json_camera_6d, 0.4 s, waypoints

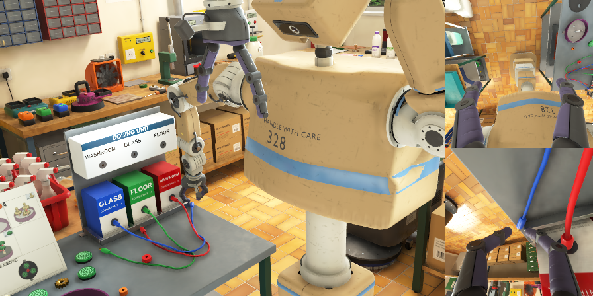R -114 196 1831, -6 66 75, -97 14 -20, 23, tips 0 -20 146, 0 19 147. L 12 -75 764, 7 93 35, -65 -22 73, 126, tips 0 75 146, 0 -74 147. Base. Camera 1660, -7 -93 -35
{"right": {"position": [-0.114, 0.196, 1.831], "rotation": [0.238, 0.736, -0.634, -0.969, 0.142, -0.200], "gripper": 0.023, "thumb": [0.000, -0.020, 0.146], "index": [0.000, 0.019, 0.147]}, "left": {"position": [0.012, -0.075, 0.764], "rotation": [-0.760, 0.278, -0.588, -0.646, -0.223, 0.730], "gripper": 0.126, "thumb": [0.000, 0.075, 0.146], "index": [0.000, -0.074, 0.147]}, "base": [0.000, 0.000, 0.000]}

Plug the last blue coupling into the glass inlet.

{"right": {"position": [-0.114, 0.217, 1.849], "rotation": [0.239, 0.737, -0.633, -0.969, 0.142, -0.201], "gripper": 0.023, "thumb": [0.000, -0.020, 0.146], "index": [0.000, 0.020, 0.147]}, "left": {"position": [0.012, -0.075, 0.764], "rotation": [-0.760, 0.278, -0.588, -0.646, -0.224, 0.729], "gripper": 0.126, "thumb": [0.000, 0.075, 0.146], "index": [0.000, -0.074, 0.147]}, "base": [0.000, 0.000, 0.000]}
